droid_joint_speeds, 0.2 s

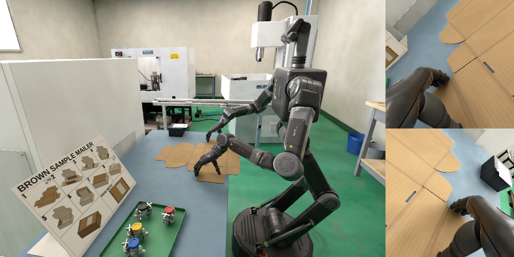R joints 18 44 -45 111 19 -71 52, 407 -218 819, -9 0 -100, 100 -3 -9, 96, tips 15 -12 123, 21 106 124, 3 106 125, -13 107 122, -28 104 102. L joints 14 37 -35 109 18 -71 40, 419 211 819, -8 0 -100, -100 3 8, 96, tips 15 12 123, 21 -105 124, 4 -106 125, -13 -107 122, -28 -104 102. Torso joints 377. Base. Camera 321 1131 1409, 18 -92 -34, -98 -18 -2

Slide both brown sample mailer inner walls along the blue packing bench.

[-0.15, 0.12, -0.04, 0.23, -0.08, 0.00, 0.10, 0.00, 0.000, 0.000, 0.000, 0.000, 0.000, 0.000, 0.000, 0.000, 0.000, 0.000, 0.000, 0.000, 0.000, 0.000, 0.000, -0.24, 0.11, 0.04, 0.28, -0.09, -0.07, 0.16, 0.00, 0.000, 0.000, 0.000, 0.000, 0.000, 0.000, 0.000, 0.000, 0.000, 0.000, 0.000, 0.000, 0.000, 0.000, 0.000, 0.001, 0.000, 0.000, 0.00]
